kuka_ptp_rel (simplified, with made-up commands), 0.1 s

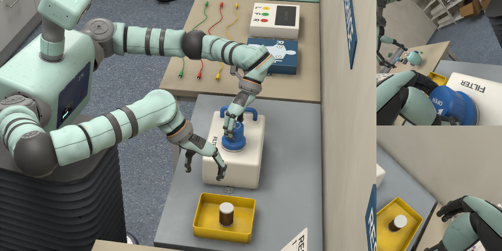R joints 114 74 -84 107 -125 80 -143, 589 -195 209, 0 0 -100, 100 5 0, 64, tips 12 1 105, 18 78 106, 3 78 105. L joints 93 38 -50 61 143 -107 -28, 599 57 154, 0 0 -100, 26 97 0, 46, tips 16 -10 105, 16 -70 105, 2 -68 105. Torso joints 159. Base. Camera 896 -1144 1091, -27 75 -60, 95 33 -2

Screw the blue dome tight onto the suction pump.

R: GRIP(64.2)
L: PTP_REL {A1 2.19, A2 -3.28, A3 -0.63, A4 -7.05, A5 4.83, A6 -7.92, A7 -3.72}
L: GRIP(30.5)
